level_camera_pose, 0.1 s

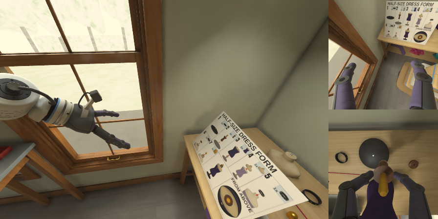R 718 458 -41, 0 100 0, 8 0 -100, 43, tips 0 -30 146, 0 30 146. L -151 268 268, 55 73 41, 49 11 -86, 126, tips 0 75 146, 0 -74 147. Base. Camera 645, 0 58 81, 100 0 0
R680615240500600500508500400043t500500500i500500500 L462567317555573541549511414126t500500500i500500500 B500500500

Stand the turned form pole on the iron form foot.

R680615242500600500536500407028t500518495i500475492 L462567317555573541549511413126
